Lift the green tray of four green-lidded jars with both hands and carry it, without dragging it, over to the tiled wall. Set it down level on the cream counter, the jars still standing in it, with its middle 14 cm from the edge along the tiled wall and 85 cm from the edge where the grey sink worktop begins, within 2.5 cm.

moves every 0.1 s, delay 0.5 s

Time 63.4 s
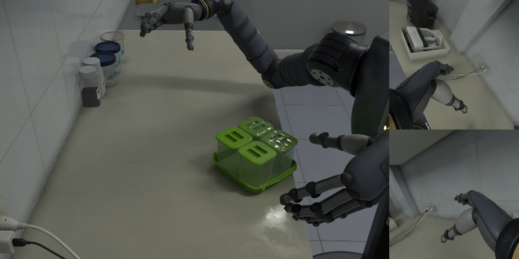C533 R484600513479547414409459499096t515488623i521606624m504606625r487607622l472604602e563652566 L539594377431548554545470584096t515512623i521394624m504394625r487393622l472396602e630622341

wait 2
Ri501500500r500489501l500498501
Ri502500500m501500500r500458494l502476507
Ri502500500m502500500r502437467l506446496
Rm502500500r503450448l507439468
Rr502477457l505462455
Rl501489465
Rl500500486
Rr500500498l500501494
Rr500500498 Lt507496501i500497499m500499500
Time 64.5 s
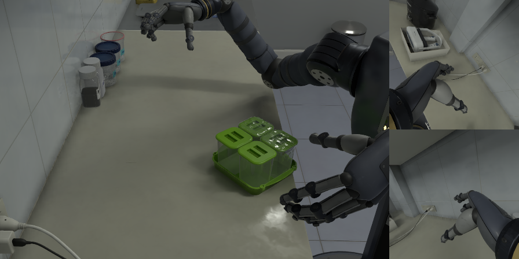C533 R484600513479547414409459499096t515488623i523605624m505606625r488550602l476562605e563652566 L539594377431548554545470584096t515512623i521394624m504394625r487393622l472396602e630622341

Rr500500498 Lt537474501i501491496m500491499r500496499
Rr500500498 Lt558443487i503475486m500478495r499487495l497496497
Lt550418467i505470479m500461483r497472485l494491493
Rr500500498 Lt510412453i505473478m500465479r496470480l490484486
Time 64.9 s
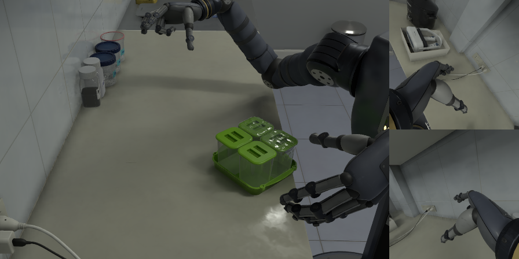C533 R484600513479547414409459499096t515488623i523606624m506606625r490539570l478538563e563652566 L539594377431548554545470584096t515512623i521394624m504394625r487393622l472396602e630622341

Rr500501499 Lt485439464i503484485r496479484l491484485
Rr500501499 Lm501491491r498490490l494489489
Lt488491496r499495495l497495494
Lt496497498i500497497r500500501l500500499
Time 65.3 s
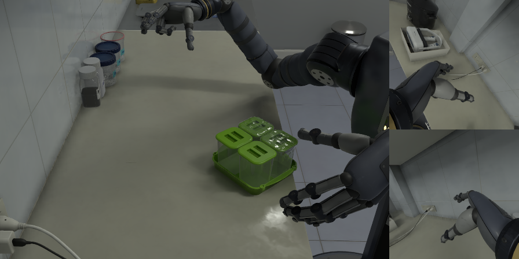C533 R484600513479547414409459499096t515488623i523606624m506606625r490539568l478539560e563652566 L539594377431548554545470584082t565475619i523378617m504377623r487384619l471395602e630622341

Lt525526509r502516514l504509508
Lt523536519r504521517l506512511
Lt522536516r503522515l503514511
Lt513537512r501524512l499520511
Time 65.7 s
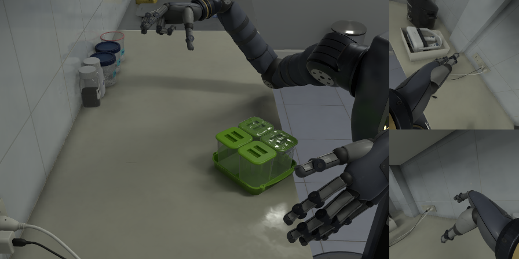C533 R484600513479547414409459499096t515488623i523606624m506606625r490540567l478539560e563652566 L539594377431548554545470584033t563401577i527358599m504348603r483358600l462380589e630622341

Lt508536509r498525509l492522509
Lt501539511r497526507l494523507
Lt494541510r499526504l498523504
Lt489541507r501526501l504522502
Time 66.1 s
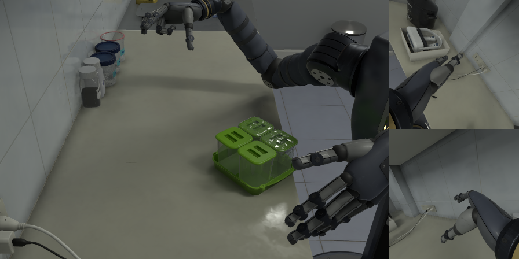C533 R484600513479547414409459499096t515488623i523606624m506606625r490540566l478539560e563652566 L539594377431548554545470584058t581425589i527357598m505346602r485373613l466390599e630622341

Lt481536507r502525498l506521500
Lt477524507r503525495l507520497
Lt475513508r503523493l507520495
Lt476506508r503522491l507519493
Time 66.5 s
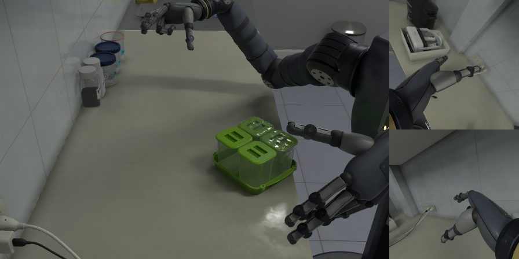C533 R484600513479547414409459499096t515488623i523606624m506606625r490540566l478539560e563652566 L539594377431548554545470584096t589469603i527357598m505346602r484404625l459417610e630622341

Rt500501500i500498501m500499500 Lt479502506r503521488l508517491
R501499499501500500500t500509501i500488501m500491500 L500497496498500502500t476501505r503519486l507515490
R501498496502499499500t500512501i500486501m500488500 L500493491494501504500t473499504r503517485l504514488
R503497492505497498500t500514501i501488500m500488500 L500485481487503508500r502515483l499512489
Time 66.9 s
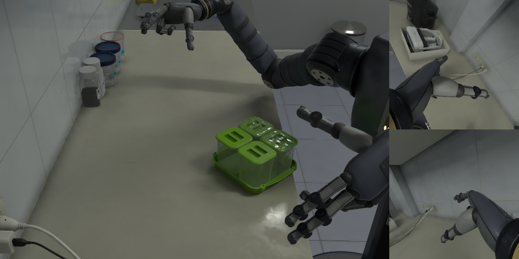C533 R484600513479547414409459499096t515488623i523606624m506606625r490540566l478539560e563652566 L539594377431548554545470584096t566510613i527357598m505346602r486438622l467445609e630622341

R505495488507496497500t500510501i501490500m500488500 L499475470480504513500t489499501r501511485l497506492
R506494485509496496500t500507500i500489500m500488500 L500471466475504515500r501506488l497504493
R506494484510496496500t500506500i500489500m500488500 L502472469473503515500r500502490l497502493
R505495484509495496500t500508500i500489500m500488500 L503474473473503514500r500500492l498501494
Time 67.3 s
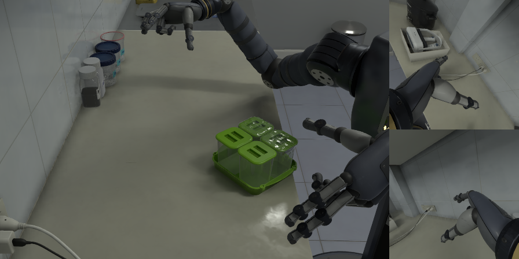C533 R484599512480548414409459499091t515493624i523597626m506601625r490540566l478539560e562651566 L539593376430548553545473585096t536514622i527357598m505346602r490464607l481463599e631622341

R505496485509495496500t500510500i500488500m500488500 L503476477472503513500r500499492l498500494
R505497485509495496500t500510500i500488500m500488500 L504477481472502512500r500499492l499500494
R506498485510495496500t500510500i500494500m500493500 L505479484472501512500r500499493l499500494e518498496
R506498485510496496500t500510500i500496500m500495500 L505481488471501511500r500498493l499499494e518499496
